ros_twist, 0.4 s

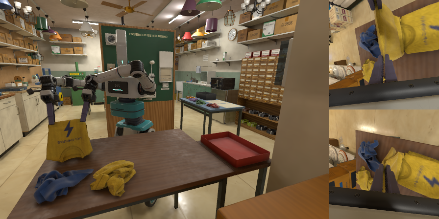R 657 -9 1024, 29 45 -84, -58 -61 -53, 7. L 548 95 1025, 52 23 -82, -59 -61 -54, 6. Base. Camera 1137 900 1306, -87 -43 -24, -44 90 0

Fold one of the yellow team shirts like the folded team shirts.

right_twist: {linear: {x: -0.057, y: -0.061, z: -0.046}, angular: {x: 0.00, y: 0.00, z: 0.00}}
right_gripper: {position: 0.007}
left_twist: {linear: {x: -0.057, y: -0.060, z: -0.046}, angular: {x: 0.00, y: 0.00, z: 0.00}}
left_gripper: {position: 0.000}
cmd_vel: {linear: {x: 0.000, y: 0.000}, angular: {z: 0.000}}
